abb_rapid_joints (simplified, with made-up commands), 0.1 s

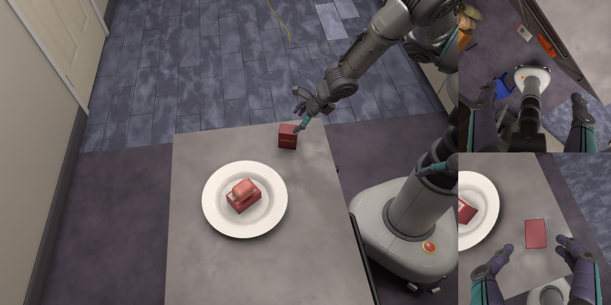R joints 146 -2 -28 133 21 7 111, 273 -353 850, 24 -44 -87, -88 -48 0, 50, tips 0 -31 96, 8 31 97, -8 30 97. L joints 124 9 73 84 125 85 -22, 326 -1 960, 0 0 -100, 0 -100 0, 83, tips 0 50 96, 8 -49 97, -8 -49 97. Torso joints 228. Camera 758 -51 1524, -37 -45 -81, -66 74 -11
T_ROB_R: MoveAbsJ [145.7,-2.0,-28.2,133.1,21.1,7.0,110.6], v10, fine, tool0;
T_ROB_R: g_MoveTo 50.1;
T_ROB_R: Set_thumb [0.0,-31.1,96.2];
T_ROB_R: Set_index [7.6,30.6,97.0];
T_ROB_R: Set_middle [-7.6,30.0,97.2];
T_ROB_L: MoveAbsJ [124.0,8.9,73.4,83.8,124.6,84.6,-21.7], v10, fine, tool0;
T_ROB_L: g_MoveTo 83.2;
T_ROB_L: Set_thumb [0.0,50.0,96.0];
T_ROB_L: Set_index [7.6,-49.3,96.7];
T_ROB_L: Set_middle [-7.6,-49.3,96.7];
Set_torso [227.9];

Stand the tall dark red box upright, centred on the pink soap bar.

T_ROB_R: MoveAbsJ [145.0,-1.7,-28.0,133.0,21.4,7.6,110.9], v40, fine, tool0;
T_ROB_R: g_MoveTo 50.5;
T_ROB_R: Set_thumb [0.0,-31.2,96.9];
T_ROB_R: Set_index [7.6,30.9,97.0];
T_ROB_R: Set_middle [-7.6,29.9,97.2];
